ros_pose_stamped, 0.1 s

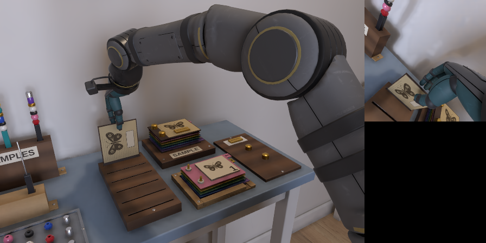R 650 66 127, 0 0 -100, 100 -9 0, 20, tips 12 23 104, 18 55 105, 4 55 105. Base. Camera 48 268 399, 77 -50 -40, -55 -84 -2
pose: {position: {x: 0.6502, y: 0.0659, z: 0.1272}, orientation: {x: -0.739, y: -0.674, z: -0.001, w: 0.000}}
gripper: {position: 0.0197}
thumb: {thumb_x: 0.0125, thumb_y: 0.0231, thumb_z: 0.1039}
index: {index_x: 0.0176, index_y: 0.0553, index_z: 0.1050}
middle: {middle_x: 0.0035, middle_y: 0.0555, middle_z: 0.1049}
base: {forward: 0.0000, left: 0.0000, turn_left: 0.000}

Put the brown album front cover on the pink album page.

pose: {position: {x: 0.6500, y: 0.0663, z: 0.1211}, orientation: {x: -0.738, y: -0.675, z: -0.002, w: 0.000}}
gripper: {position: 0.0195}
thumb: {thumb_x: 0.0126, thumb_y: 0.0229, thumb_z: 0.1040}
index: {index_x: 0.0176, index_y: 0.0549, index_z: 0.1052}
middle: {middle_x: 0.0035, middle_y: 0.0555, middle_z: 0.1053}
